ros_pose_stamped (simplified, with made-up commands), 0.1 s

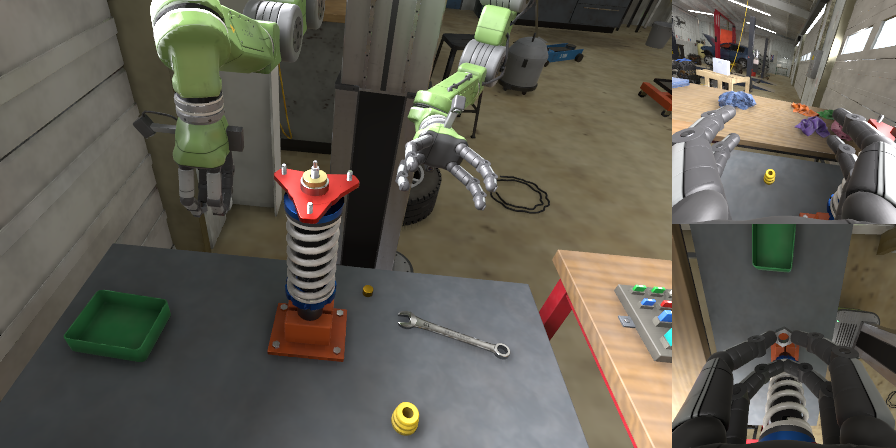R 609 -224 325, 0 -4 -100, -99 -13 0, 13, tips 19 -15 146, 18 15 146, -18 5 143, -18 -6 143. L 531 129 371, 100 8 -1, 8 -98 17, 109, tips 18 62 146, 18 -62 146, -18 -62 147, -18 62 147. Base. Camera 1073 21 726, -75 -8 -65, -16 98 6
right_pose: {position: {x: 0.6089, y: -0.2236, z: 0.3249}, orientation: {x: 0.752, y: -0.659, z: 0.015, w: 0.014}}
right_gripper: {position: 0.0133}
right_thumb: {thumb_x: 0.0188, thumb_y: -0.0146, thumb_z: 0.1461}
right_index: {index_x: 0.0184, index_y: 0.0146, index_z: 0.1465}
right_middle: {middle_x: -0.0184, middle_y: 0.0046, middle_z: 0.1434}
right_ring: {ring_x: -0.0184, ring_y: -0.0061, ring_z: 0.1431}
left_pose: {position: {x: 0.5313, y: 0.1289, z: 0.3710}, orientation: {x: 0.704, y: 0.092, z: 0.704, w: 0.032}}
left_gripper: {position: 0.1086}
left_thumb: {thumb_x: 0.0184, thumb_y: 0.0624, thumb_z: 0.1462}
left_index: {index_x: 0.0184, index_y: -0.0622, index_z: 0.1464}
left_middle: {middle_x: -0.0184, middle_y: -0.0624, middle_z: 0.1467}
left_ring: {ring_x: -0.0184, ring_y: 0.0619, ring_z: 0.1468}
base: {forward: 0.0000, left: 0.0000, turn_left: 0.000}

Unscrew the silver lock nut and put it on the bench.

right_pose: {position: {x: 0.5957, y: -0.2310, z: 0.2661}, orientation: {x: 0.626, y: -0.779, z: 0.013, w: 0.017}}
right_gripper: {position: 0.0000}
right_thumb: {thumb_x: 0.0189, thumb_y: 0.0014, thumb_z: 0.1391}
right_index: {index_x: 0.0174, index_y: -0.0103, index_z: 0.1345}
right_middle: {middle_x: -0.0184, middle_y: -0.0101, middle_z: 0.1359}
right_ring: {ring_x: -0.0184, ring_y: 0.0087, ring_z: 0.1357}
left_pose: {position: {x: 0.5314, y: 0.1290, z: 0.3709}, orientation: {x: 0.704, y: 0.092, z: 0.704, w: 0.032}}
left_thumb: {thumb_x: 0.0184, thumb_y: 0.0623, thumb_z: 0.1462}
left_index: {index_x: 0.0184, index_y: -0.0627, index_z: 0.1463}
left_middle: {middle_x: -0.0184, middle_y: -0.0626, middle_z: 0.1465}
left_ring: {ring_x: -0.0184, ring_y: 0.0619, ring_z: 0.1469}
base: {forward: 0.0001, left: 0.0000, turn_left: 0.000}
